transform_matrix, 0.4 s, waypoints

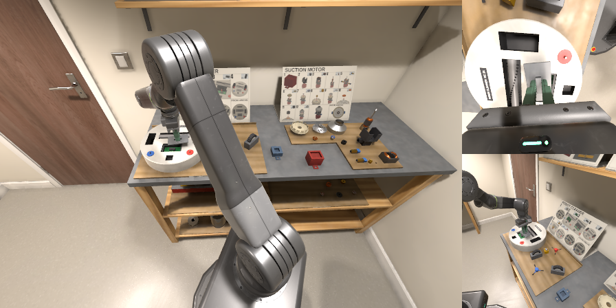R 393 498 122, 0 0 -100, -83 -56 0, 11. Base. Camera -96 34 683, 63 26 -73, 38 -92 0
matrix: 0.560 -0.829 0.005 0.393 -0.829 -0.560 0.001 0.498 0.002 -0.005 -1.000 0.122; gripper: 0.011
base: 0.000 0.000 0.000

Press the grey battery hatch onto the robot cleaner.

matrix: 0.433 -0.901 0.002 0.363 -0.901 -0.433 0.004 0.522 -0.003 -0.004 -1.000 0.102; gripper: 0.000
